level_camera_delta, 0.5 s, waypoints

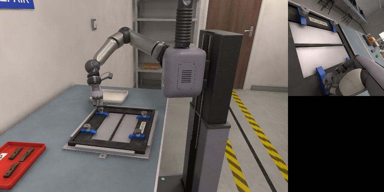R -204 415 817, 1 100 1, 29 1 -96, 10, tips 13 24 104, 12 56 105, 6 37 53, -8 36 47. Base. Camera 458, 0 40 92, 100 0 0

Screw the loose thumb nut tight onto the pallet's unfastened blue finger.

R501500500499515501490t504514495i502486496m500499501r500499501 B500500500
